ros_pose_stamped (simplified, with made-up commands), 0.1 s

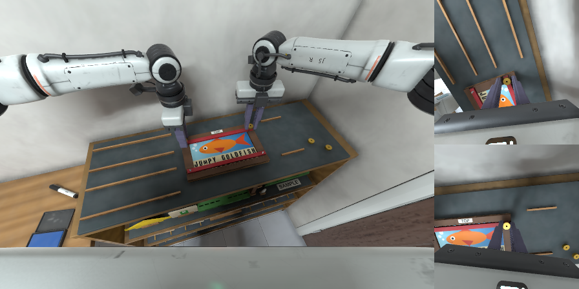R 542 -121 51, 0 0 -100, 4 -100 0, 19. L 477 112 50, 0 0 -100, 100 6 0, 30. Base. Head 0 54. Camera 143 0 486, 58 0 -81, 0 -100 0
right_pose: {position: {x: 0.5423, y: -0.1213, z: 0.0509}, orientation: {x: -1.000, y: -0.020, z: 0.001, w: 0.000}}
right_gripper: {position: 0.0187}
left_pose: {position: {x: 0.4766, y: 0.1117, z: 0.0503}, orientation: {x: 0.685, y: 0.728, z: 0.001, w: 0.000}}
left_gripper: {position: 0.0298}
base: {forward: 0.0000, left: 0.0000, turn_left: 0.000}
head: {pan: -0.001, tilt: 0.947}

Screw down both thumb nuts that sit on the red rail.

right_pose: {position: {x: 0.5423, y: -0.1213, z: 0.0499}, orientation: {x: -1.000, y: -0.020, z: 0.001, w: 0.001}}
right_gripper: {position: 0.0000}
left_pose: {position: {x: 0.4767, y: 0.1118, z: 0.0505}, orientation: {x: 0.685, y: 0.728, z: -0.002, w: 0.002}}
left_gripper: {position: 0.0000}
base: {forward: -0.0001, left: 0.0000, turn_left: 0.000}
head: {pan: -0.003, tilt: 0.946}
